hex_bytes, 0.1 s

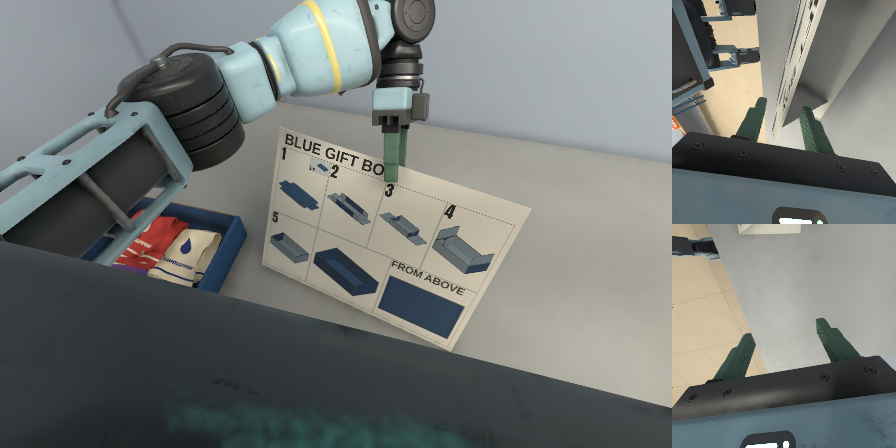R 416 243 187, 1 100 1, 24 -1 97, 81. L 95 358 355, 4 83 -56, 38 51 77, 45. Base. Head 14 55. Camera 615, 0 82 57, 100 0 0

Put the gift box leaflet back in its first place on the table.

80080080080080080044880080080080080080097B800800800800800
